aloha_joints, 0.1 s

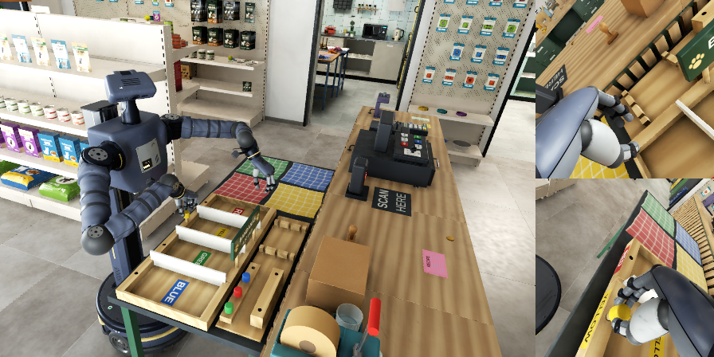R joints 62 46 -71 136 78 -65 -7, 316 -42 89, 2 0 -100, -3 100 0, 17, tips 14 28 124, 25 58 125, 5 63 125, -10 43 56, -22 42 51. L joints 80 42 -70 106 57 -83 53, 583 149 178, -1 0 -100, -99 12 1, 30, tips 15 -24 125, 24 -69 126, 6 -69 126, -10 -40 66, -21 -39 60. Torso joints 633. Base. Camera 1057 -1026 929, -31 82 -49, 92 39 5
[1.404, 0.736, -1.230, 1.851, 0.995, -1.441, 0.931, 0.31, 0.015, -0.024, 0.125, 0.024, -0.069, 0.126, 0.006, -0.069, 0.126, -0.010, -0.040, 0.066, -0.021, -0.039, 0.060, 1.080, 0.800, -1.248, 2.379, 1.355, -1.136, -0.120, 0.18, 0.014, 0.028, 0.124, 0.025, 0.058, 0.125, 0.005, 0.063, 0.125, -0.010, 0.043, 0.056, -0.022, 0.042, 0.051, 0.633, 0.000, 0.000, 0.000]

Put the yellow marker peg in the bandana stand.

[1.404, 0.736, -1.230, 1.851, 0.995, -1.441, 0.931, 0.31, 0.015, -0.025, 0.125, 0.024, -0.068, 0.126, 0.006, -0.069, 0.126, -0.010, -0.040, 0.066, -0.021, -0.040, 0.059, 1.071, 0.801, -1.254, 2.376, 1.345, -1.130, -0.125, 0.02, 0.016, 0.045, 0.120, 0.022, 0.050, 0.122, 0.005, 0.053, 0.121, -0.010, 0.043, 0.056, -0.022, 0.042, 0.051, 0.633, 0.000, 0.000, 0.001]
